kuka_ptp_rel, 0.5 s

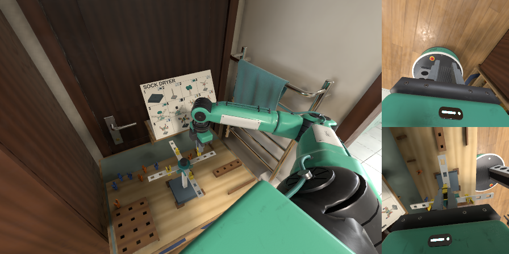R joints 38 66 -45 115 71 -93 142, 484 -382 1096, 0 0 -100, -98 20 0, 11. L joints -50 -4 27 98 -157 53 -123, 5 401 704, 0 0 -100, 100 3 0, 30. Torso joints 859. Base. Head -38 42. Camera 119 -52 1658, 59 -46 -66, -61 -79 0

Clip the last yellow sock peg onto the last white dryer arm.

R: PTP_REL {A1 0.27, A2 -0.74, A3 -0.17, A4 0.17, A5 -0.32, A6 -0.52, A7 0.64}
R: GRIP(7.4)
